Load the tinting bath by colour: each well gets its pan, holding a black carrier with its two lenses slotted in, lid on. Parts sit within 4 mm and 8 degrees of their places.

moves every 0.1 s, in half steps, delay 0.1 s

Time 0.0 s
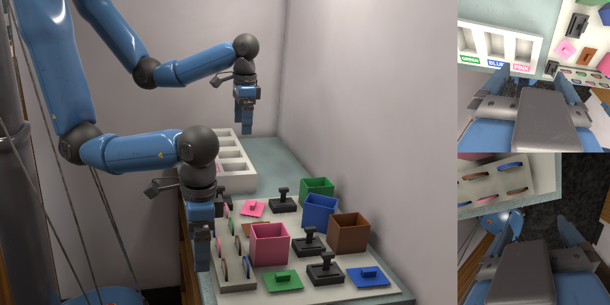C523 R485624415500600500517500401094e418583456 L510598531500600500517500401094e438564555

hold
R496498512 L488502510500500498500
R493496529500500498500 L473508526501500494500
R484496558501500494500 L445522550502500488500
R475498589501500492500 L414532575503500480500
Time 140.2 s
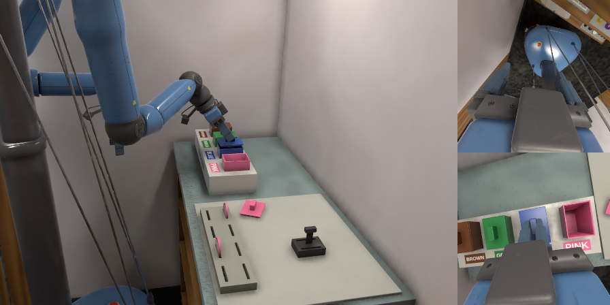C523 R503621565556582510518500402013e434583488 L401639580500600500543500410094e328564551

R500510500500500500513
hold
hold
hold
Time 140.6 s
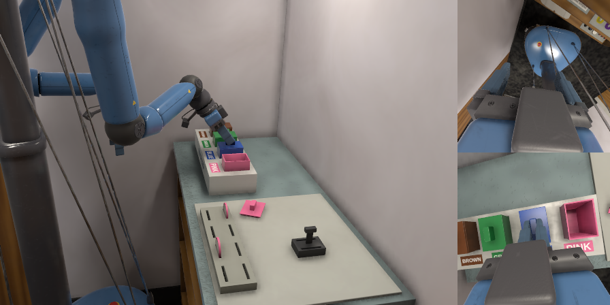C523 R503623565556582510518500402017e434584488 L401639580500600500543500410094e328564551

R500496500
R500480500
R500464500500500500494
R500466500
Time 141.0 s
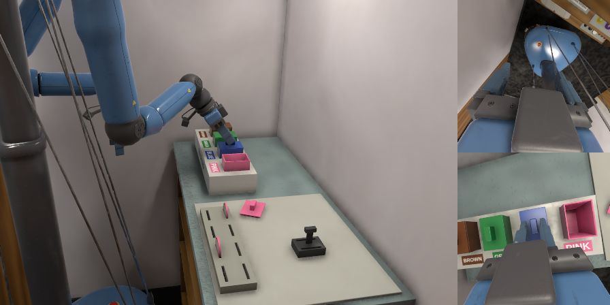C523 R503621565556582510518500402026e434584488 L401639580500600500543500410094e328564551

R499476497500502500500
R498488481499512502500
R497500459499526506500
R496508420499548511500
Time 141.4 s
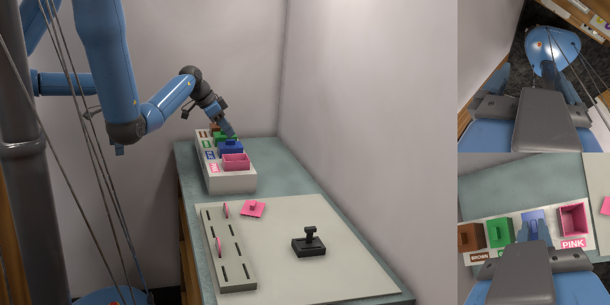C523 R502616563556582508514500401020e434583488 L401639580500600500543500410094e328564551

R493512388501568516500
R492512372503578517500
R491512365505582518500
R490512362507584517500
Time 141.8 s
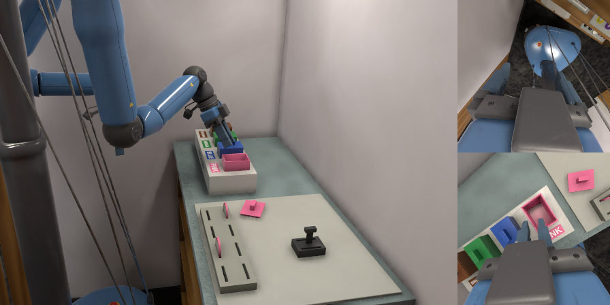C523 R501618541545588486469500405020e433584484 L401639580500600500543500410094e328564551

R490516362510584516500
R490528362512584512500
R490542367513582510500
R491556387512570508500
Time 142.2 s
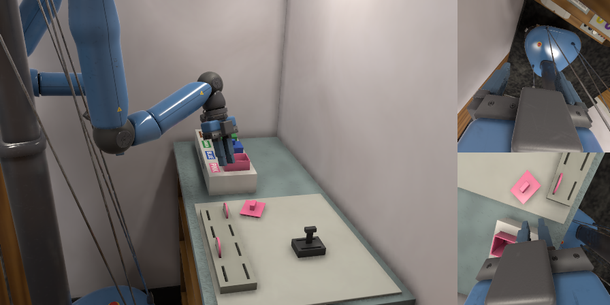C523 R499622511520594472418500442020e429585476 L401639580500600500543500410094e328564551

R493566412509554504500
R496554447506532501500
R499532479503512499500
R500516496500504500500
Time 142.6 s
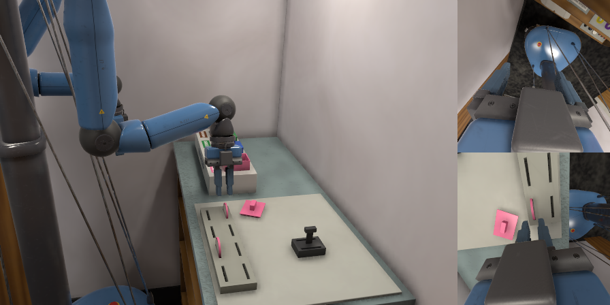C523 R498635492505597475402499479020e423584473 L401639580500600500543500410094e328564551

hold
hold
hold
R500510500500498500500
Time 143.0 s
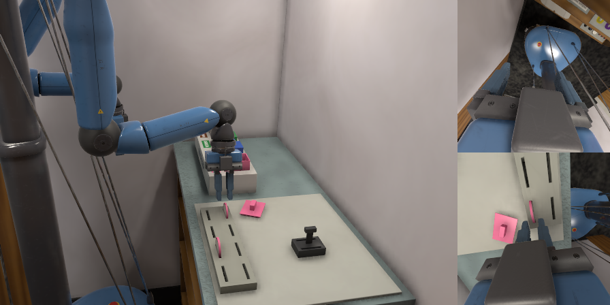C523 R498637491504597475402499481020e423584473 L401639580500600500543500410094e328564551

R499522502
R498526504
R499524502
R500518500
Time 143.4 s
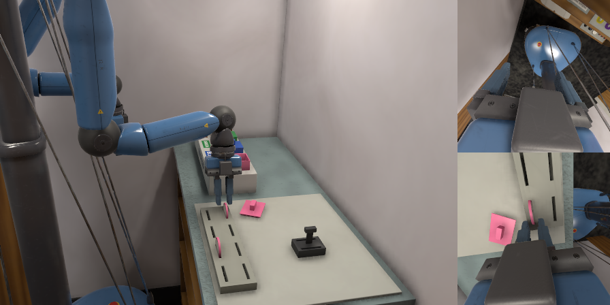C523 R497641492504597474402499480020e423584472 L401639580500600500543500410094e328564551

R500512500501500498480
R500506500
hold
hold
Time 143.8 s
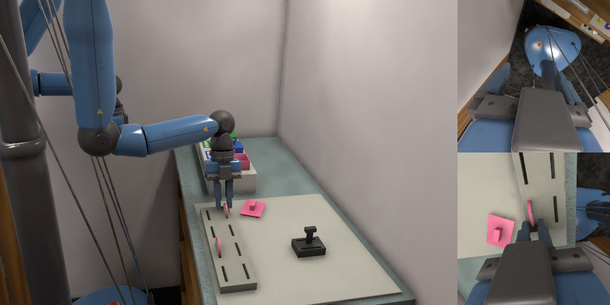C523 R497644492505597475402500480014e422584472 L401639580500600500543500410094e328564551

hold
hold
R500496500
R500480500
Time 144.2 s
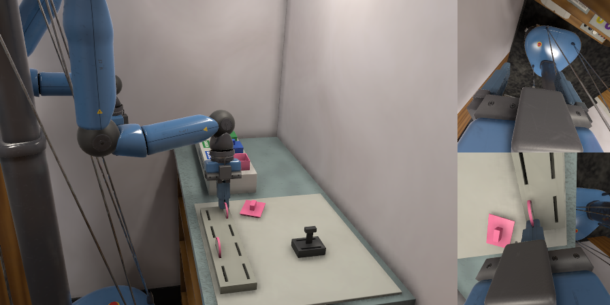C523 R497644492505597475402500480003e422584472 L401639580500600500543500410094e328564551

R500466500
R500470500
R503482499499498502500
R511490490499488502500
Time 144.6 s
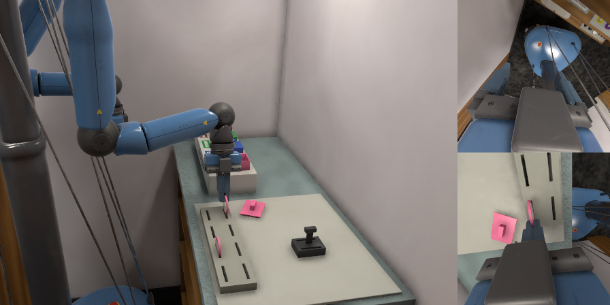C523 R497638492505597475402500480003e422584472 L401639580500600500543500410094e328564551

R524494478500474500500
R543494461500452500500
R562490445498432499500
R570488436499424497500
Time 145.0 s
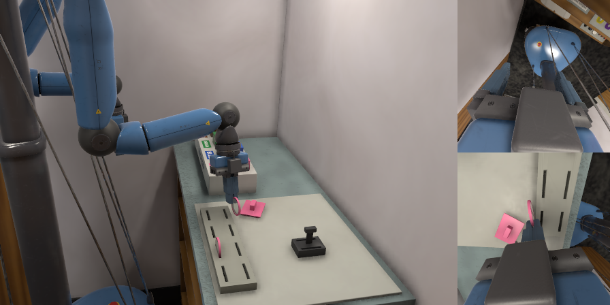C523 R505636485511597477411499454003e422584473 L401639580500600500543500410094e328564551

R575486431501418498500
R575486431500416500500
R576488432498416499500
R576488432498416499500
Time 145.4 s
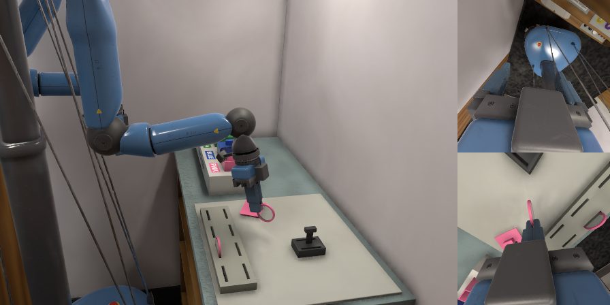C523 R521634471522597489455500411003e427585475 L401639580500600500543500410094e328564551

R576490434498420499500
R569500444499430497500
R557514459500446500500
R537520478500468500500
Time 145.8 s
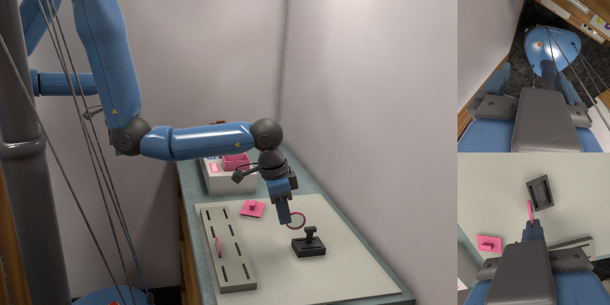C523 R537633457526597503509500400003e442584472 L401639580500600500543500410094e328564551

R519518493498486499500
R507510499
R500502500
hold
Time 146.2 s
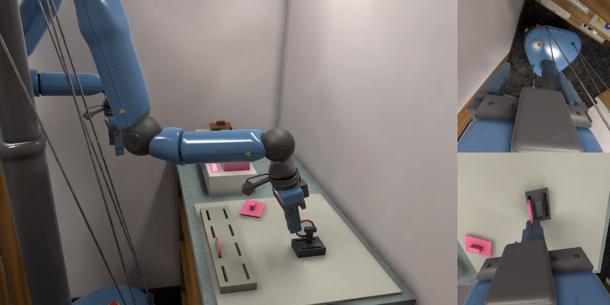C523 R541636455525597505519500402003e448582470 L401639580500600500543500410094e328564551

hold
hold
R502504501502500501500
R501508503
